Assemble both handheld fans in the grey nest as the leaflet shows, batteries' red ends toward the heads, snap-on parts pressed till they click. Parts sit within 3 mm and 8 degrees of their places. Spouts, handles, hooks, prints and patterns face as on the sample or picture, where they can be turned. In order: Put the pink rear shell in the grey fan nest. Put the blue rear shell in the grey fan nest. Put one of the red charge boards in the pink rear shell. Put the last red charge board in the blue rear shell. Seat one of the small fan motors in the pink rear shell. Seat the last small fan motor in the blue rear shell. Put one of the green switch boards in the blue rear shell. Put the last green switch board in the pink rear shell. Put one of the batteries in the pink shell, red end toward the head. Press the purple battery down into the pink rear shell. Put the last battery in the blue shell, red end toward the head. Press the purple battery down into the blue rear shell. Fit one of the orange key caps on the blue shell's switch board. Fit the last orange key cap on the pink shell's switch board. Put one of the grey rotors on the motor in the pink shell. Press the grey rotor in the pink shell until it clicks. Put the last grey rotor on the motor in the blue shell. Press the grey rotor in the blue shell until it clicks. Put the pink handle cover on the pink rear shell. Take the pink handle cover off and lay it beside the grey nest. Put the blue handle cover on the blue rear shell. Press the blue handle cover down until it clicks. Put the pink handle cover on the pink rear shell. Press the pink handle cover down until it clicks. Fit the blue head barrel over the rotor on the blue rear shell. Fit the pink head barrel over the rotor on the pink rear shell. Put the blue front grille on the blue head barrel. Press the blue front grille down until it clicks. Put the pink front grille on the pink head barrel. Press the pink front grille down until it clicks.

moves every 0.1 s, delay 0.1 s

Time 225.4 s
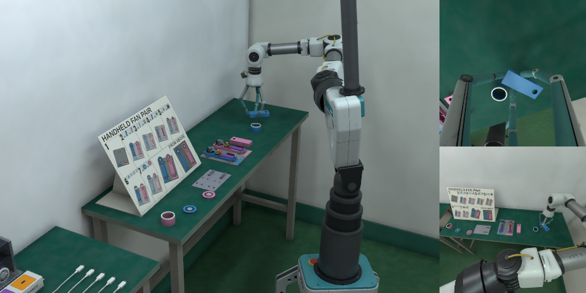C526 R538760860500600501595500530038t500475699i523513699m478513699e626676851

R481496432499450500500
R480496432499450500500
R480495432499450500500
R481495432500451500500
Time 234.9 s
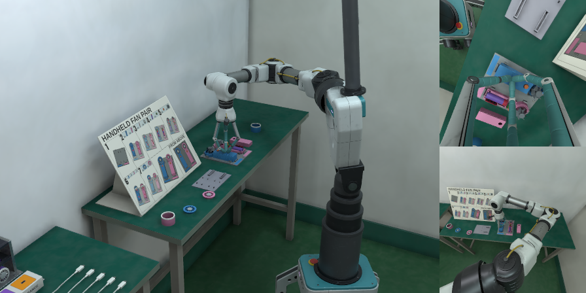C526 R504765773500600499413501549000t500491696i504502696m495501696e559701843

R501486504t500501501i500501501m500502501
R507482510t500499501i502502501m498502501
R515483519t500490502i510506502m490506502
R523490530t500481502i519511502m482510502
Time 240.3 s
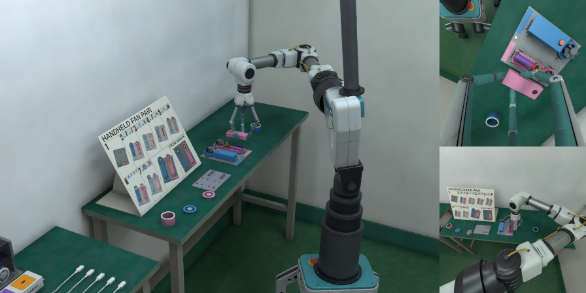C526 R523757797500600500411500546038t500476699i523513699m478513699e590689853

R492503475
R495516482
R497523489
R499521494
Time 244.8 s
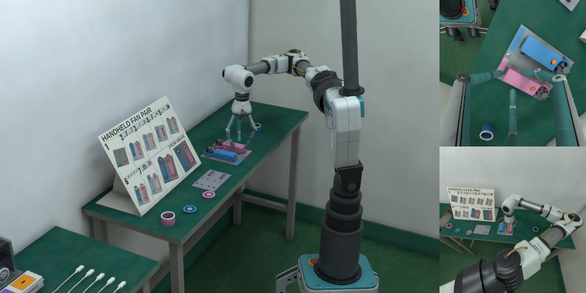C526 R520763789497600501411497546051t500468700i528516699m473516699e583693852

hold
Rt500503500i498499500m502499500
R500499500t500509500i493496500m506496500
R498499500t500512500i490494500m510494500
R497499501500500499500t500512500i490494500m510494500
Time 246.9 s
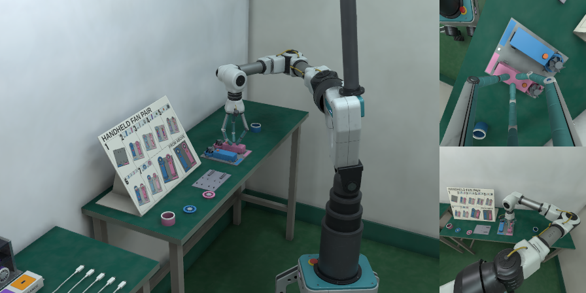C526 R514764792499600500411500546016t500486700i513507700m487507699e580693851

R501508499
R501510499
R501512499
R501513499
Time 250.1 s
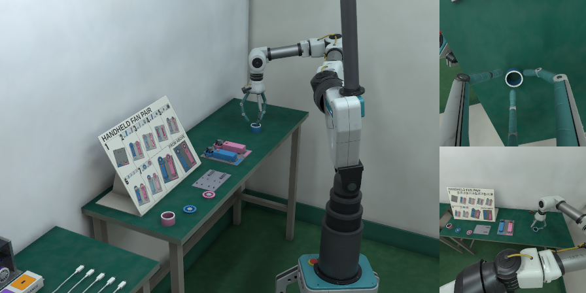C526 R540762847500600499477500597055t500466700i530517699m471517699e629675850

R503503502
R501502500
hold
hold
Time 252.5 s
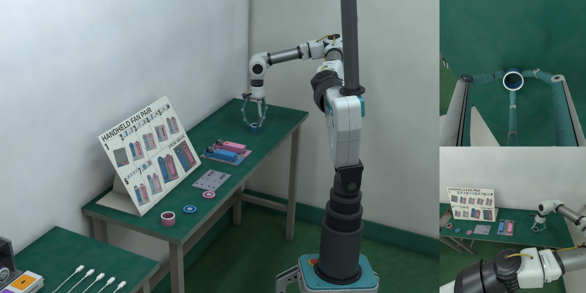C526 R541769848500600500477500597044t500473699i525515699m475515699e628675850

Ri471483489
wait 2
R501496499500501500500t500521494
R501493498
R498492495
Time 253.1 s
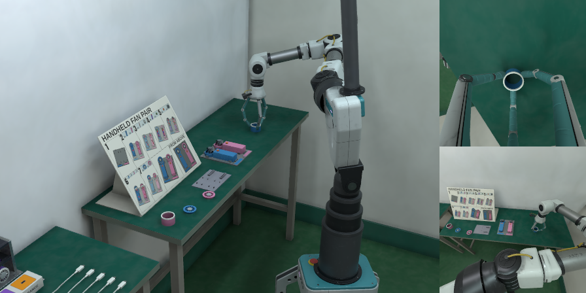C526 R541769848500600500478500598041t500475698i524514699m476515699e628675850

R494492490
R485492479500501500500
R476489469500502500500
R467486458500503500500
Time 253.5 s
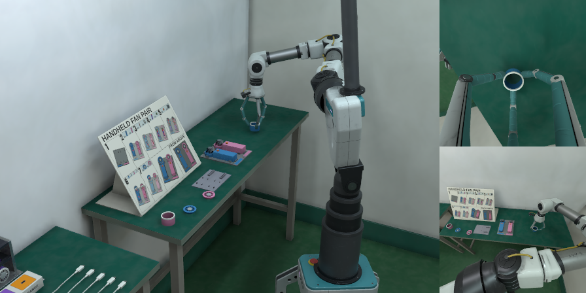C526 R538767844500600500479500598041t500475698i524514699m476515699e624676851

R462484450500504500500
R459483446500504500500
R458482444500504500500i471484489m529481489
R457482444500504500500
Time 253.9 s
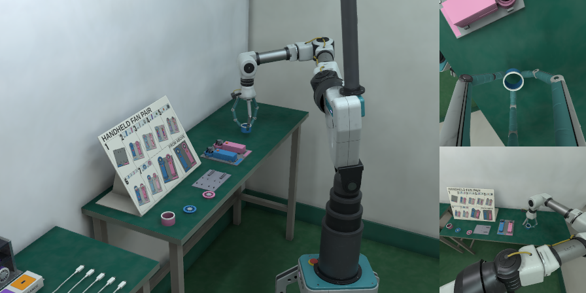C526 R525762828500600500483500598041t500475698i524514699m476515699e608682854

R457482444500504501500
R457482444500505501500
R457482444500505501500
R456482444500504500500e429520484
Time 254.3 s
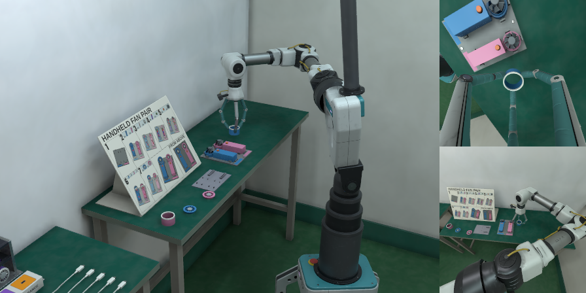C526 R511757811500600500488500599041t500475698i523514699m476515699e586690853

R457483444500504500500
R458488445500504500500
R461495448501504501500
R468505456500503501500
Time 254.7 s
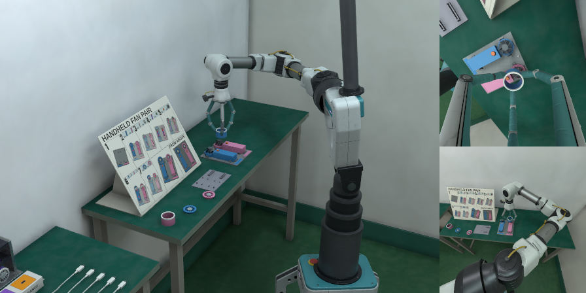C526 R496752793500600500492500600041t500475698i523514699m476515699e563695845

R475513466500502501500
R485515479
R493513488
R498508495
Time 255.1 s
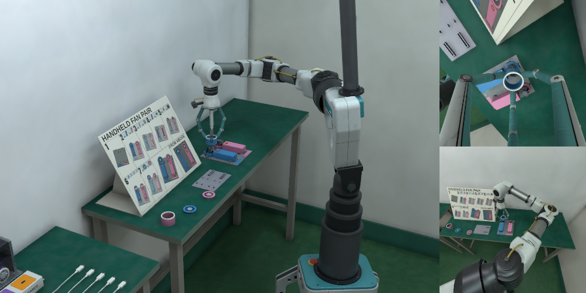C526 R488756783500600500495500600041t500475698i523514699m476515699e554699840

R500504498
hold
R501501499
hold
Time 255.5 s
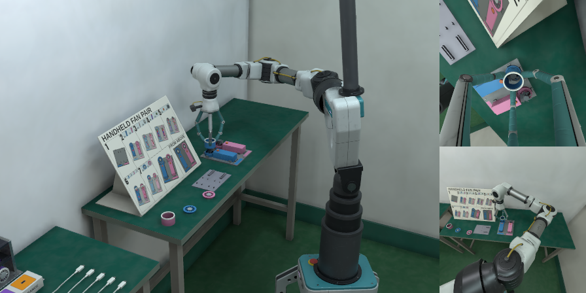C526 R488758782500600500495500600041t500475698i523514699m476515699e554699840

R501500499
hold
hold
R501500499501501499500
R501500498
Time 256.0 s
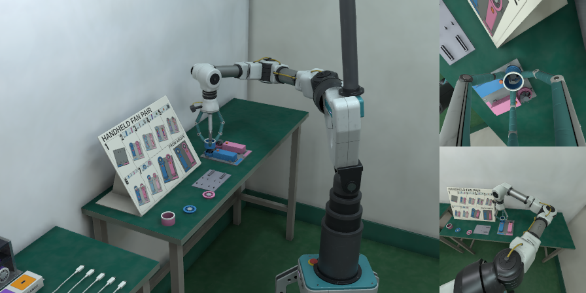C526 R488759782500600500495500600041t500475698i523514699m476515699e554699840

R500502498
R500502498501500500500
R501504499
R501505499
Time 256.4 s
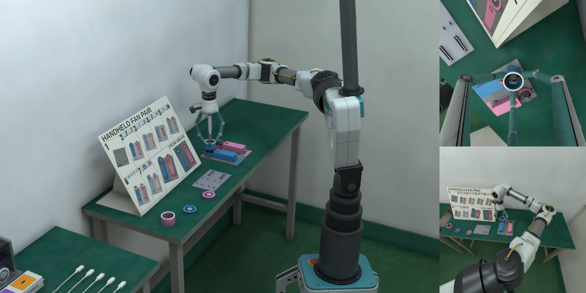C526 R487760782500600501495499600041t500475698i523514699m476515699e553700840

R501506499t500520495i470485489
R501506499
R501506499
R501506499
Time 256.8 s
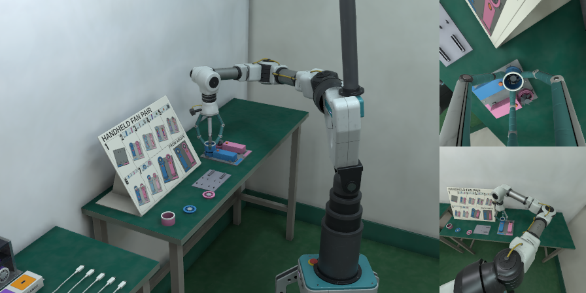C526 R487762782500600501495499600041t500474699i522515699m475514699e553700840

R501506499
R501506499t500521494i472484489m531483488
R501506499
R501506499
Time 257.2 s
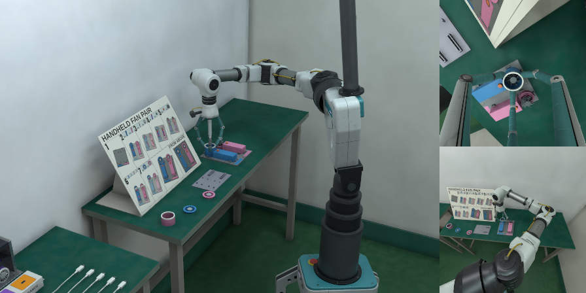C526 R487765782500600501495499600041t500474699i523514699m476515699e554701840

R501507499
R501508499
R501508499m530483489
R501509499
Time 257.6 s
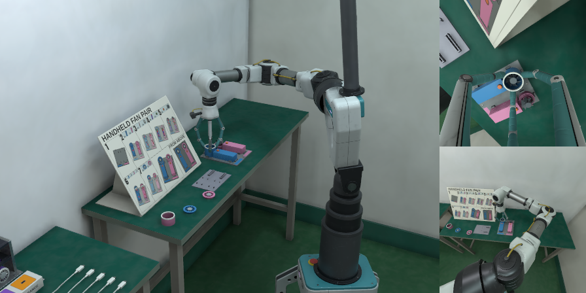C526 R487766782500600501495499600041t500475698i523515698m476515698e554701840

hold
R501509500t500522493i473483490m529483490
hold
hold
R501507500
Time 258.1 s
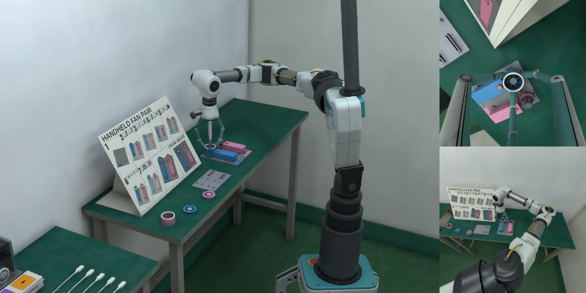C526 R487766782500600501495499600041t500475698i523515698m476515698e554702840

R501505500
R501503500
R501502500t500516495i479487493m522487493
R501501500t500506499i493496499m508495499
R501500499t500499500i500501500m500501500
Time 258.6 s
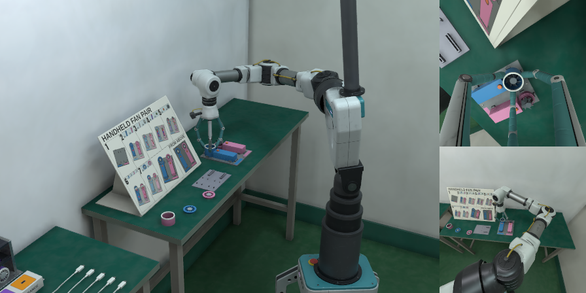C526 R487765782500600501495499600042t500474698i523515698m475515699e554702840

Ri501501500m499501500
R501499499t500499500i501501500m499501500
R502495499t500499500i502501500m499501500
R502488499t500497500i502501500m498501500
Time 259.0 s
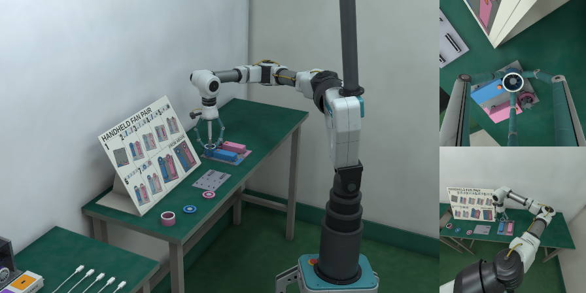C526 R487766782500600501495499600047t500472698i525516699m473517699e554702840

R503480498i502501500
R505475496t500498500i502501500m499500500
R512479490t500497501i502500501
R519486481i502500501
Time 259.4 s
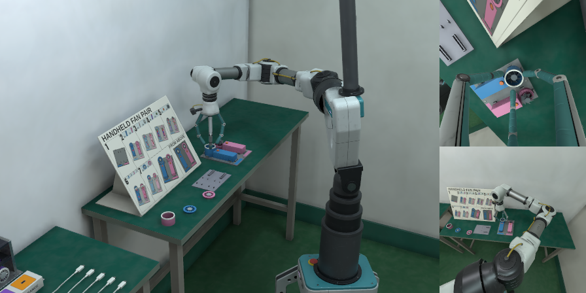C526 R488760781500600501495499600051t500469698i527517699m471517699e553700840

R520494466t500498501m499500501
R516498451i501500500
R508500440t500499500e467505476
R500501435
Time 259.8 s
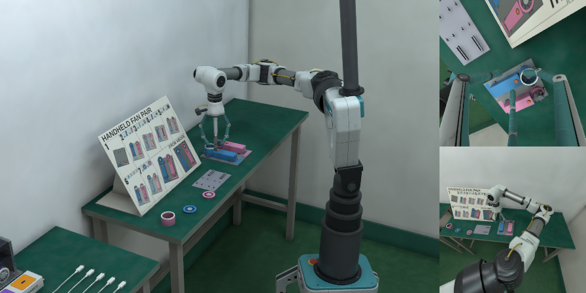C526 R494758770500600501495499600055t500467699i529517700m470517700e550700838

R493500434
R489501434
R485501434
R483501434
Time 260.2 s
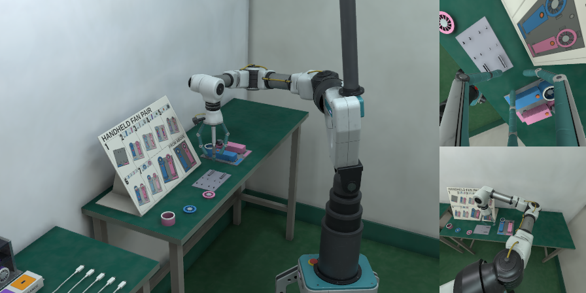C526 R491759749501600501495499600055t500466699i529517700m470517700e536702826

R481501434
R480501435e466496449
R479501436e469490450
R478501436499500501500e472489448
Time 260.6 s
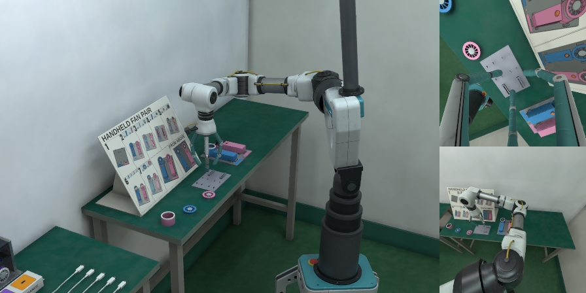C526 R483759726501600501495499600055t500466699i529517700m470517700e520702804

R478501437
R476501437
R476501437
R475501437
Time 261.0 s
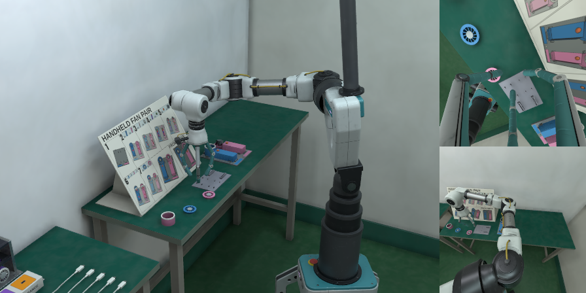C526 R476760708501600501495499600055t500466699i529517700m470517700e513700790

R475501437
R474501438
R474501438
R474501438
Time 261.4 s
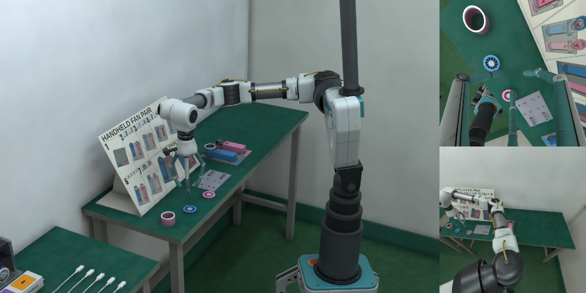C526 R466761685501600501495499600055t500466699i529517700m470517700e507698763

R474501438
R474501440
R475501444
R478501451
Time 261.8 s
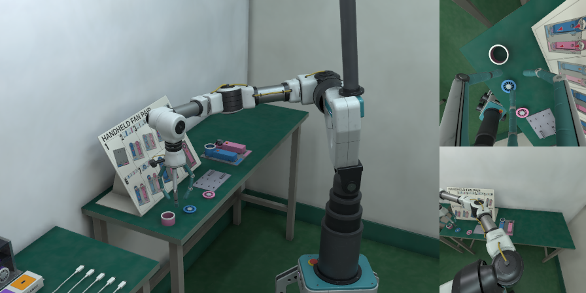C526 R457761666501600501495499600055t500466699i529517700m470517700e509694737

R483500463
R490500475
R495501487
R498503495499500501500
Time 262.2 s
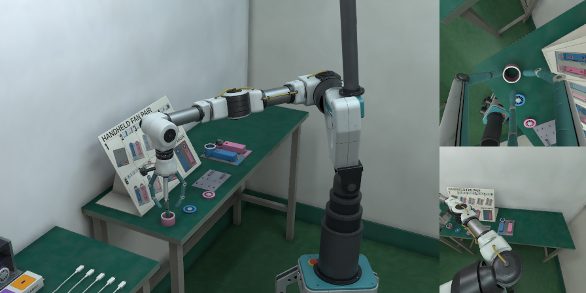C526 R452762655501600501495499600055t500466699i529517700m470517700e515691719

R500503499
R501502500
hold
hold
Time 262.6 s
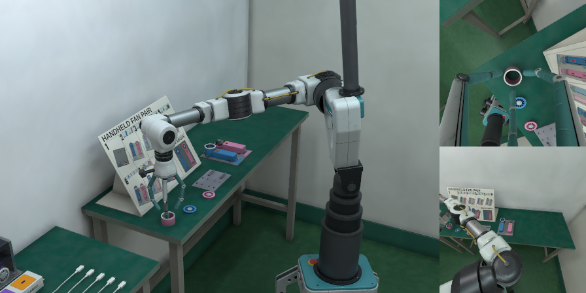C526 R452763655500600500495500600055t500466699i529517700m470517700e515691719

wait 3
R502500501
R503500502
hold
R502499501
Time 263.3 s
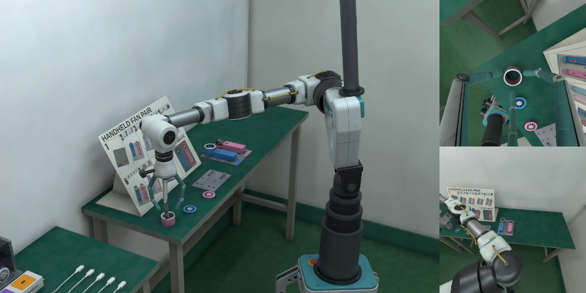C526 R452763655500600500495500600055t500466699i529517700m470517700e514692720

hold
hold
hold
R502501500
R502505500
